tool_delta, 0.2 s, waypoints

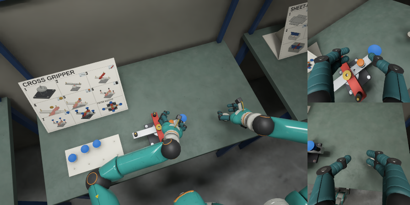R 332 938 387, -26 78 56, 91 0 42, 36, tips 0 -27 146, 12 26 146, -12 26 147. L 94 952 355, 12 66 74, 91 22 -34, 45, tips 0 32 145, 12 -30 146, -12 -32 146. Base. Camera 1108, 1 91 41, 100 -1 0

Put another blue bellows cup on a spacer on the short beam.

R500500500500500500501t500500500i500500500m500500500 L469458489511494489501t500500500i500500500m500500500 B500500500
